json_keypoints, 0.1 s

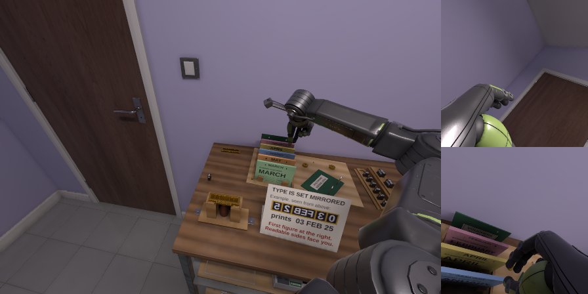R 429 -601 181, 0 -2 -100, 35 -93 2, 11, tips 16 34 123, 23 59 124, 6 60 124, -10 40 65, -21 40 59. L 342 377 493, 75 -65 12, -57 -73 -38, 96, tips 15 12 123, 21 -106 124, 4 -106 125, -13 -107 122, -28 -104 102. Base. Head -33 36. Camera 94 -49 574, 68 -44 -59, -54 -84 0
{"right": {"points": [429.2, -598.3, 300.7, 423.6, -586.6, 180.4, 434.5, -615.4, 181.1], "thumb": [15.6, 33.7, 122.8], "index": [23.5, 59.0, 124.2], "middle": [6.4, 60.1, 123.9], "ring": [-9.9, 40.5, 65.1], "little": [-21.2, 39.6, 58.8]}, "left": {"points": [251.8, 455.6, 478.0, 308.6, 335.2, 470.6, 374.7, 419.6, 515.0], "thumb": [15.0, 12.0, 123.1], "index": [21.1, -105.6, 124.2], "middle": [4.0, -106.2, 125.3], "ring": [-12.6, -106.9, 121.5], "little": [-28.1, -104.4, 102.2]}, "base": [0.0, 0.0, 0.000], "head": [-0.575, 0.628]}

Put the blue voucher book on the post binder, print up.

{"right": {"points": [446.6, -590.6, 305.4, 436.8, -578.0, 185.3, 454.7, -605.9, 185.5], "thumb": [15.1, 34.1, 123.2], "index": [23.4, 60.3, 124.7], "middle": [6.4, 60.9, 124.3], "ring": [-9.9, 40.5, 65.4], "little": [-20.7, 39.3, 58.5]}, "left": {"points": [252.0, 455.5, 477.9, 308.8, 335.2, 470.7, 374.9, 419.6, 514.9]}, "base": [-0.1, -0.1, 0.000], "head": [-0.572, 0.627]}
